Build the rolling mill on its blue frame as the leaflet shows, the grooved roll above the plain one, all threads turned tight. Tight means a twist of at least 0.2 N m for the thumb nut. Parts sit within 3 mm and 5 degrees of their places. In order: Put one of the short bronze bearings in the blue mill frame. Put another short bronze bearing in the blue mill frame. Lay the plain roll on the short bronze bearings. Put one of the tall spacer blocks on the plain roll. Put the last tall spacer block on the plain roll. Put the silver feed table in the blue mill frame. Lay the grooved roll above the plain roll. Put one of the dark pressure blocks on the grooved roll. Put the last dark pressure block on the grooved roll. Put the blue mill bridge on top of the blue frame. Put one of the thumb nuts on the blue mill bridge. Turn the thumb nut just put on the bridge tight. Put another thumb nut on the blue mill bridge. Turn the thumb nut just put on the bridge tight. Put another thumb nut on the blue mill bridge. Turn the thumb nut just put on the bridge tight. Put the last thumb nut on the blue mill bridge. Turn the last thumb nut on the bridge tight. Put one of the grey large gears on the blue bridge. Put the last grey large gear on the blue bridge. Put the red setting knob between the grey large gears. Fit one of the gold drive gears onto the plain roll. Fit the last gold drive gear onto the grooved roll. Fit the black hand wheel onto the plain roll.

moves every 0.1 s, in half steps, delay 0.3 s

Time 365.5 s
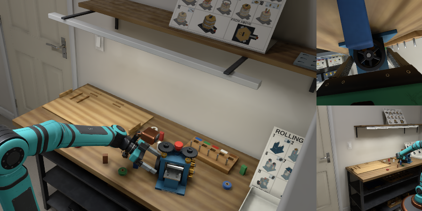C532 R519740503587546480523500597098

R406412522
R418426518
R439444513
R463466507
hold
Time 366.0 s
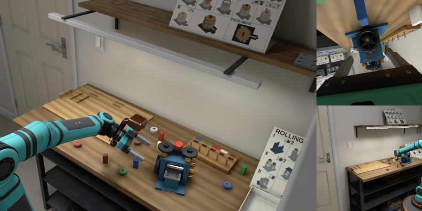C532 R503725507587545480523500597098

hold
hold
hold
hold
hold
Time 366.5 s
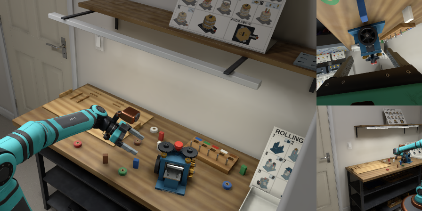C532 R497720508587546480523500597098

hold
hold
hold
hold
hold
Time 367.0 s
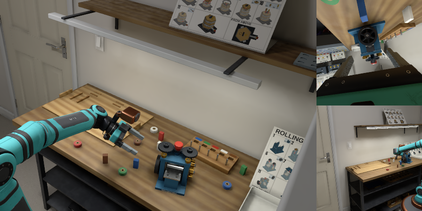C532 R497720508587546480523500597098

hold
